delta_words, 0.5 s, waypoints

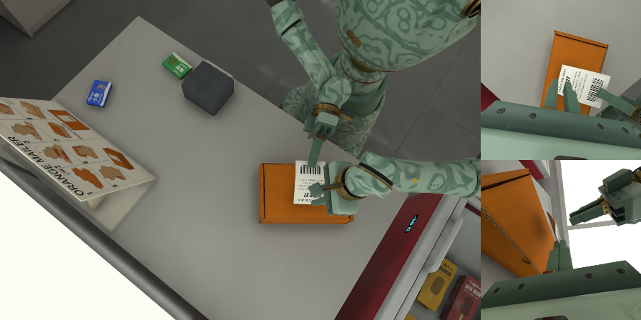R 193 831 270, -30 15 -94, 0 -99 -16, 0. L 192 803 172, -31 95 -1, 0 1 100, 12. Base. Camera 970, 1 95 32, 100 -1 0

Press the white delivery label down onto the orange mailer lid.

R right 4 down 4 near 8 ccw 1 L left 2 up 2 near 2 cw 1 tipright 2 B500500500
